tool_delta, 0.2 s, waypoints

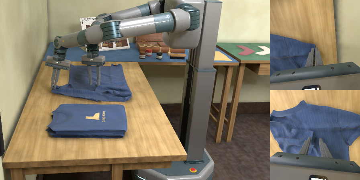R -203 662 1743, 5 100 1, -97 5 26, 38. L -432 671 1686, -21 98 -3, -97 -21 -11, 4. Base. Camera 710, 2 37 93, 100 -5 0

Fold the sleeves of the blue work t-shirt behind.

R475508465497501505503 L500500500500500500501 B500500500
